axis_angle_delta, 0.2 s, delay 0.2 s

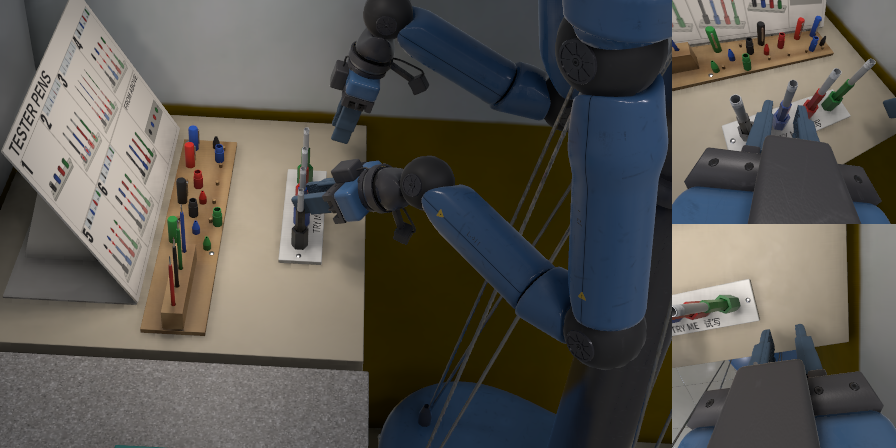R 351 -234 928, 26 0 -96, 0 -100 0, 30. L 396 -53 926, 74 -43 -52, -50 -87 0, 29. Base. Camera 362 1169 1943, -1 -75 -66, -100 -3 5

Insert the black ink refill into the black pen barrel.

right position: 0.0 0.0 0.0
left position: -0.5 0.2 0.6; rotation: -0.18 0.95 -0.25 0.1; gripper: 3.0
base: 0.0 0.0 0.0
